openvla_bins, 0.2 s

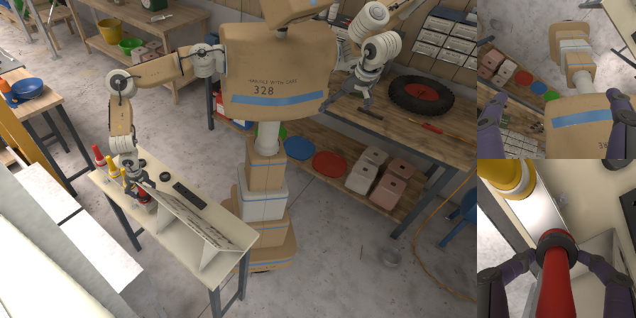R -411 151 1217, -2 68 73, 95 -23 23, 49, tips 0 -33 146, 0 33 146. L 336 -164 897, -5 46 89, -99 7 -9, 126, tips 0 75 146, 0 -74 147. Base. Camera 1962, 2 -68 -73

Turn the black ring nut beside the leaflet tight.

128 128 129 128 131 131 69 128 127 129 128 129 128 128 128 128 128 128 128 255 128 128 128 128 128 128 128 128 128
